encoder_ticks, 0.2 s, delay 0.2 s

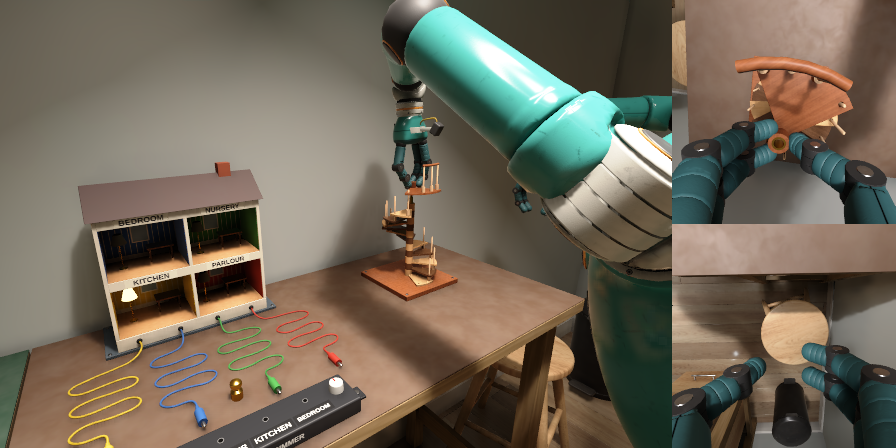R joints 108 92 -71 117 104 -90 48, 447 -300 938, 0 0 -100, 100 4 0, 30, tips 0 -24 145, 12 23 146, -12 23 146. L joints 152 39 -119 69 -39 80 140, 558 40 1030, -5 -5 -100, -10 99 -4, 7, tips 0 11 145, 12 -13 147, -12 -13 146. Torso joints 390. Base. Camera -67 642 1183, 81 -51 -29, -54 -84 -2
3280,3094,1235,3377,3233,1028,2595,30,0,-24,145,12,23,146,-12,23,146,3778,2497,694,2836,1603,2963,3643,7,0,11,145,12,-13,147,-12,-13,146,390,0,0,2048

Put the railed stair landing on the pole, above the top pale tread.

3280,3094,1235,3377,3233,1028,2595,30,0,-24,145,12,23,146,-12,22,147,3773,2496,683,2855,1603,2935,3689,0,0,2,142,12,-3,142,-12,-6,143,390,0,0,2048
